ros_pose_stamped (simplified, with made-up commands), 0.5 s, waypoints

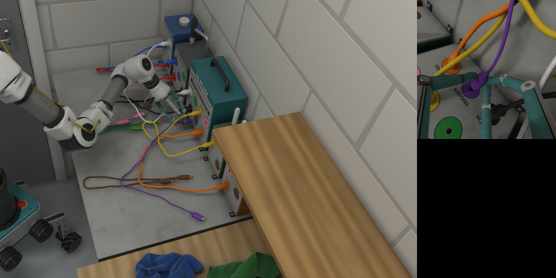R 605 -495 58, 27 -57 -77, 46 79 -42, 8, tips 0 -23 198, 3 2 200, -4 2 200. Base. Camera -438 -1157 1372, 59 30 -75, 58 -81 13
pose: {position: {x: 0.6053, y: -0.4951, z: 0.0584}, orientation: {x: 0.188, y: 0.923, z: -0.267, w: 0.203}}
gripper: {position: 0.0081}
thumb: {thumb_x: 0.0000, thumb_y: -0.0234, thumb_z: 0.1978}
index: {index_x: 0.0033, index_y: 0.0019, index_z: 0.1997}
middle: {middle_x: -0.0035, middle_y: 0.0019, middle_z: 0.1997}
base: {forward: 0.0000, left: 0.0000, turn_left: 0.000}

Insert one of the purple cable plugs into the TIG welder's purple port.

pose: {position: {x: 0.6088, y: -0.5000, z: 0.0584}, orientation: {x: 0.188, y: 0.923, z: -0.266, w: 0.204}}
gripper: {position: 0.0303}
thumb: {thumb_x: 0.0000, thumb_y: -0.0020, thumb_z: 0.1915}
index: {index_x: -0.0268, index_y: -0.0161, index_z: 0.1825}
middle: {middle_x: 0.0267, middle_y: -0.0161, middle_z: 0.1825}
base: {forward: -0.0003, left: 0.0002, turn_left: 0.000}
